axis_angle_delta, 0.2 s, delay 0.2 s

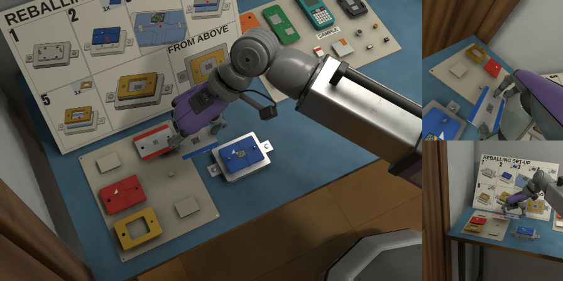R 661 321 60, -1 0 -100, 24 97 -1, 34, tips 16 10 114, 15 85 114, 7 33 70, -8 28 64, -17 31 56. Base. Camera 360 587 931, 29 -30 -91, -65 -76 4

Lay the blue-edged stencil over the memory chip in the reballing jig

position: -3.8 -6.3 -0.7; rotation: -0.69 0.66 0.29 0.5; gripper: 1.9; thumb: 0.0 1.3 -0.2; index: 0.2 -1.4 -0.2; middle: 0.0 0.0 0.0; ring: 0.0 0.0 -0.2; little: 0.0 0.0 0.1
base: 0.0 0.0 0.0
